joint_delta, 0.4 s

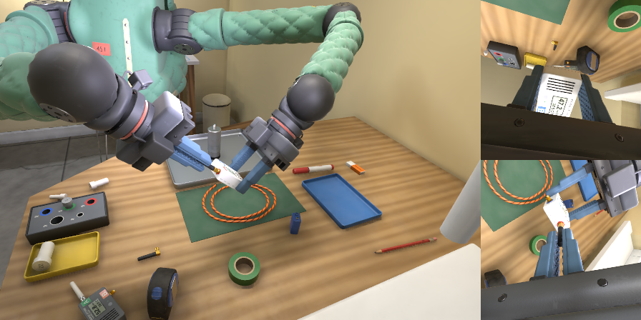R joints 84 -4 -70 62 -70 76 -129, 802 386 226, -32 64 -70, -8 71 70, 6. L joints -50 106 44 105 132 -48 -53, 756 451 156, 32 -62 -72, 89 45 0, 44. Torso joints 533. Camera 1177 433 486, -83 4 -56, 1 100 7

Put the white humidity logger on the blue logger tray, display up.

R506504488502515490662494 L500500500500500500500490
